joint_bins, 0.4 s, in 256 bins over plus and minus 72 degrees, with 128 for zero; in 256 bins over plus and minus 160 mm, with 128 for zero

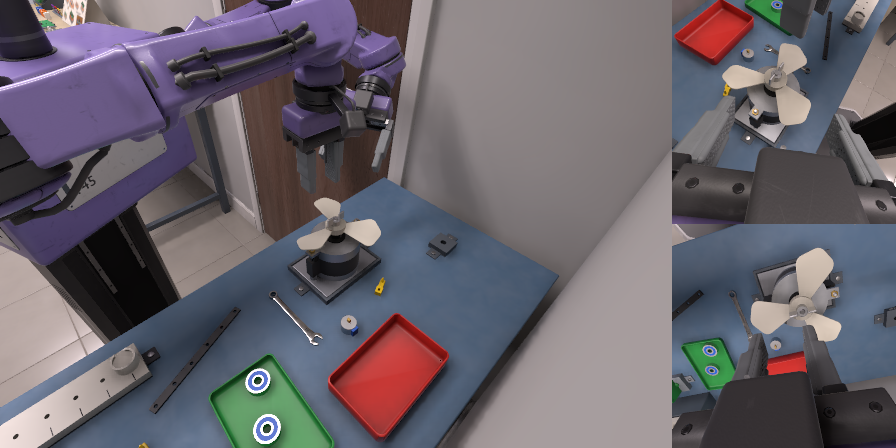R joints 113 -2 85 75 78 111 66, 443 112 228, -1 0 -100, 44 90 0, 38. L joints 146 79 32 112 -11 -74 -55, 446 232 198, 3 -80 -60, -100 -3 0, 94. Torso joints 716. Base. Camera 646 -289 544, -29 67 -68, 91 41 1

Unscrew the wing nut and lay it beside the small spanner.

121 122 129 118 120 129 213 102 128 128 128 128 128 128 128 255 128 128 128 128
